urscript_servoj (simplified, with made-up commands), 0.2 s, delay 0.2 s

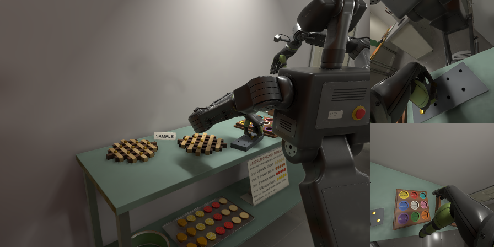R joints 117 36 -84 109 -98 93 -108, 463 -104 328, 1 0 -100, 100 0 1, 96, tips 15 -12 123, 21 106 124, 4 106 125, -13 107 122, -28 104 102. L joints 55 29 -60 100 97 -97 -75, 355 68 32, 0 1 -100, 78 63 1, 2, tips 18 -34 106, 18 -57 108, 6 -44 69, -10 -41 61, -21 -40 55. Torso joints 415. Base. Camera -663 638 484, 92 -21 -32, -22 -98 0
right: servoj([2.0478, 0.6352, -1.4596, 1.9064, -1.7036, 1.6238, -1.8830])
right: rq_move(0)
right: set_thumb([0.015, -0.012, 0.123])
right: set_index([0.021, 0.106, 0.124])
right: set_middle([0.004, 0.106, 0.125])
right: set_ring([-0.013, 0.107, 0.122])
right: set_little([-0.028, 0.104, 0.102])
left: servoj([0.9536, 0.5030, -1.0477, 1.7392, 1.6973, -1.6930, -1.3078])
left: rq_move(250)
left: set_thumb([0.018, -0.034, 0.106])
left: set_index([0.018, -0.057, 0.108])
left: set_middle([0.006, -0.044, 0.069])
left: set_ring([-0.010, -0.041, 0.061])
left: set_little([-0.021, -0.040, 0.055])
set_torso([0.415])
set_base([0.000, 0.000, 0.0000])

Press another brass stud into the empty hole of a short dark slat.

left: servoj([0.9823, 0.5960, -0.9638, 1.7634, 1.7624, -1.7048, -1.2445])
left: rq_move(255)
left: set_thumb([0.019, -0.043, 0.102])
left: set_index([0.020, -0.047, 0.102])
left: set_middle([0.006, -0.044, 0.065])
left: set_ring([-0.010, -0.041, 0.058])
left: set_little([-0.021, -0.041, 0.053])
set_base([0.000, 0.000, 0.0001])
